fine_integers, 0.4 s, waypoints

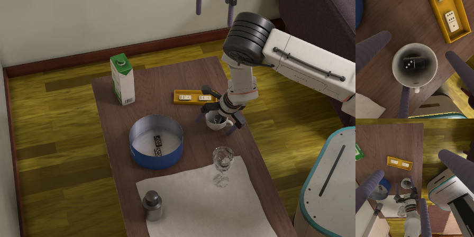R 701 -73 320, 0 0 -100, 0 -100 0, 116. L 595 124 41, 39 -11 -91, 20 -96 20, 116. Camera 63 1323 1581, 32 -56 -76, -87 -49 0
70073,-7318,31972,31397,23,-22,11600,59503,12386,4071,29037,3549,5742,11600

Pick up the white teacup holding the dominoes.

70057,-7330,31987,31410,15,-9,11600,59825,12251,3316,29020,3539,5768,11600
